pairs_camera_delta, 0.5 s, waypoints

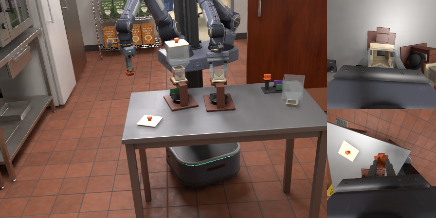R -181 -218 1985, 8 89 44, -38 -39 84, 23. L 285 -175 1946, 7 98 19, -100 7 4, 57. Base. Camera 1701, -8 -89 -44

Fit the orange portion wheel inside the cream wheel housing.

R: position x=+5 y=-8 z=+2 rotation rx=+0.0 ry=-0.2 rz=+0.3 grip=-5 | L: position x=+1 y=+7 z=+4 grip=+19 | base forward=+0 left=+0 turn_left=+0.0
